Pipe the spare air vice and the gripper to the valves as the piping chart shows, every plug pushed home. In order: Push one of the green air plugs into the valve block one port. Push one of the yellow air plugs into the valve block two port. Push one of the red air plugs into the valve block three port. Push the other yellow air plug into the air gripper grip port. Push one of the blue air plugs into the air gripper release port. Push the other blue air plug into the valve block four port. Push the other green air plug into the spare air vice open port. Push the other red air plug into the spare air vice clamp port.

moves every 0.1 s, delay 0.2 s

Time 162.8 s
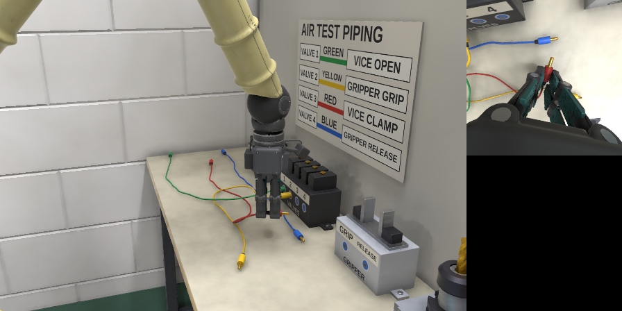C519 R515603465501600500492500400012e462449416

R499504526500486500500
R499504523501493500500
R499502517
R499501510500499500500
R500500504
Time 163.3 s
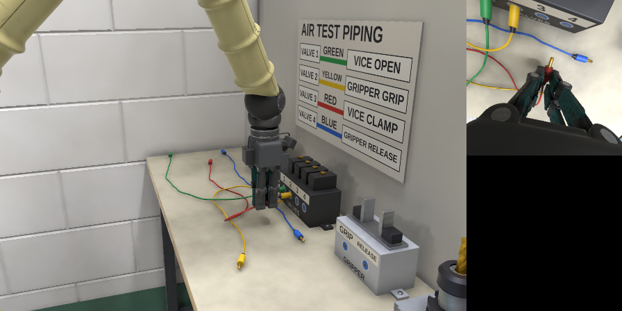C519 R514605480501600500528500404012e467454420

hold
hold
hold
hold
hold
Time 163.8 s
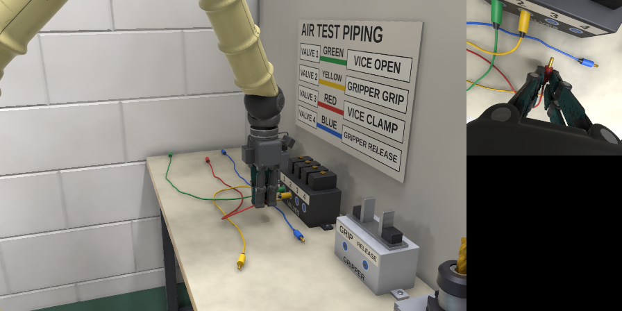C519 R514606482501600500529500404012e467455422

hold
R503502504
R507506508
R511509512
R514509514
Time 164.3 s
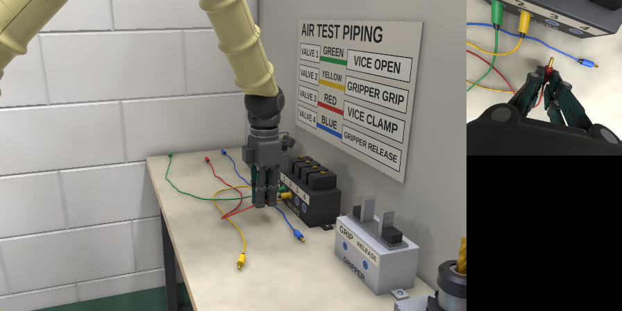C519 R515606483501600500529500404012e468456422

R514506512
R513503508
R511501505
R509500503
R509500503
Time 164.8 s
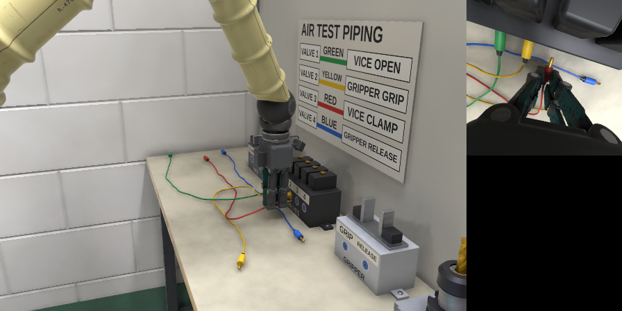C519 R522610489500600500529499404012e472462427

R509499503
R509500503
R511500504
R510500504e506506497
R511500504501500499500e505505497
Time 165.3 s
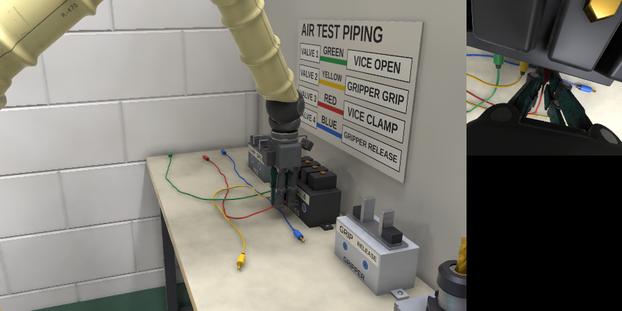C519 R527610490500600499529499404012e474464427

hold
hold
R504500502
R502500501
R501500501
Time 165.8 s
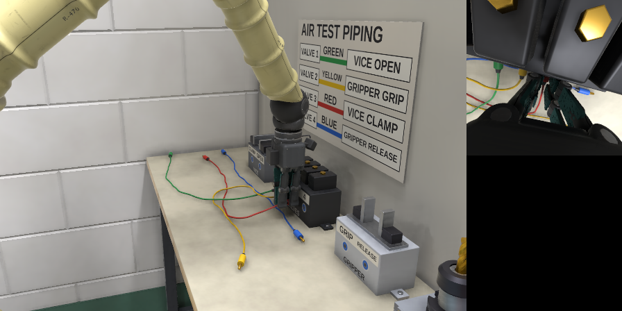C519 R528610491499600499529500404012e476466427

R500500501
hold
hold
R500500501500500500515
hold
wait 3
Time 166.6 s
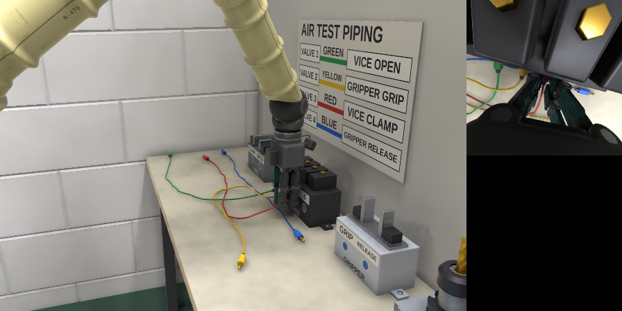C519 R528610491500600500529500404012e475465427

hold
R498495499
R497489499
R491484498
R482480495
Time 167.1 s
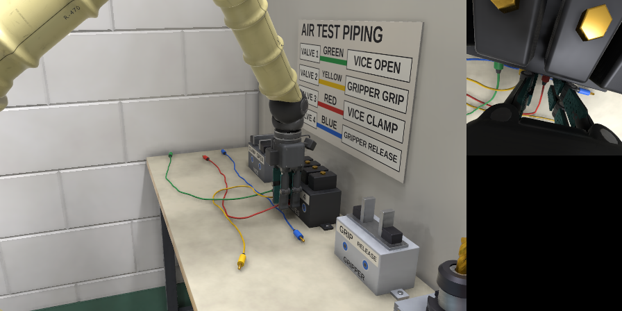C519 R528609491500600500529500404027e475465426

R477481488500504500523
R477488480500510500500
R481496477500519500500e483483496
R486500478500528500500e483485503
R490501480500533500500
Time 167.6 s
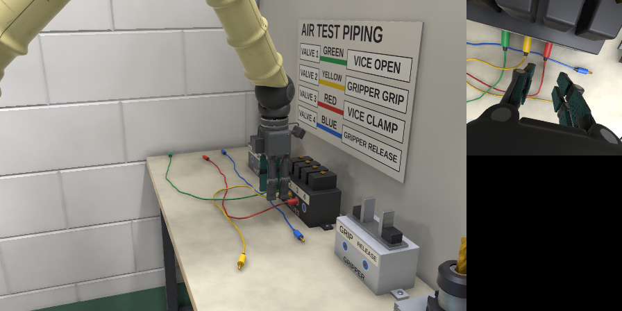C519 R519601485501600500522500402051e467455422

R491500481500535500500
R491501482499535501500
R492502481499535501500
R493502481500534500500
R492501481500534500500e487493511
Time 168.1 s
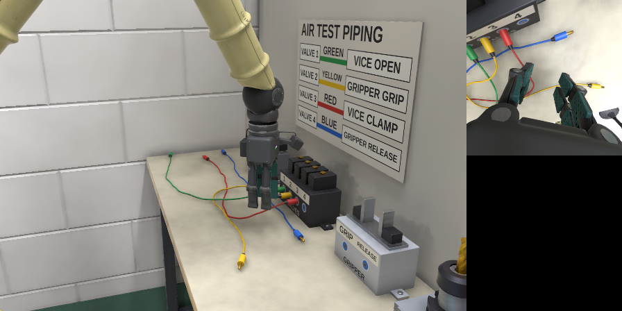C519 R513601474501600500461500408050e457447428

R491501481500535500500e488494511
R492501482500535500500e487495513
R493502482500534500500e488496514
R492501481499534500500e489497513
R492501481499534500500e489497512
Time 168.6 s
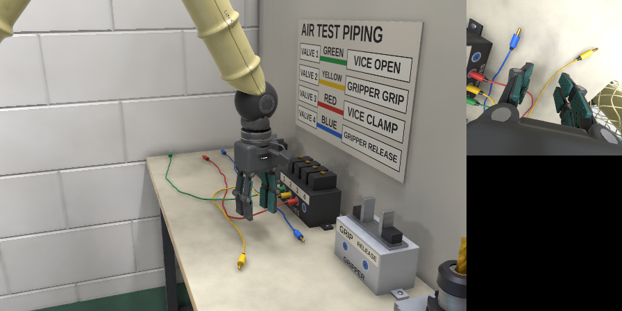C519 R509602463501600500412501452050e449443434

R492501480500533500500e490497511
R491502479500529500500
R491502479500521500500
R492501481500512500500
R494501486500505500500
